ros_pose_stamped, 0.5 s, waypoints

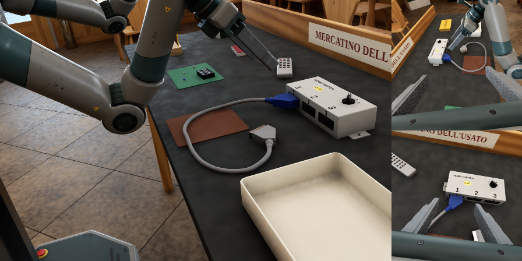R 682 -235 144, 63 1 -77, 2 -100 0, 80. L 600 78 285, 17 -81 -56, -97 -23 3, 128. Camera 367 -940 388, 17 87 -47, 95 -27 -14
right_pose: {position: {x: 0.6817, y: -0.2347, z: 0.1442}, orientation: {x: -0.942, y: -0.008, z: -0.336, w: 0.004}}
right_gripper: {position: 0.0797}
left_pose: {position: {x: 0.5997, y: 0.0777, z: 0.2851}, orientation: {x: 0.696, y: -0.545, z: 0.358, w: 0.300}}
left_gripper: {position: 0.1280}

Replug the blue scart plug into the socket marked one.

finished: true
